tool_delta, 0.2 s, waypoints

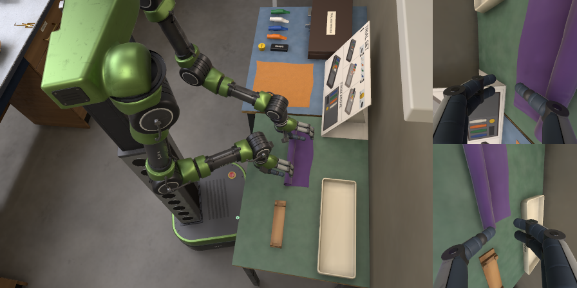R 54 1305 561, 65 75 -15, 73 -66 -17, 30, tips 0 -24 145, 12 23 147, -12 23 147. L 158 1322 728, 74 65 -17, -64 76 15, 31, tips 0 25 145, 12 -23 146, -12 -23 147. Base. Camera 2207, -15 87 48, 99 17 0

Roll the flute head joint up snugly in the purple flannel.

R500500500500500500499t500499500i500500500m500500500 L500513480500500500499t500499500i500500500m500500500 B500500500
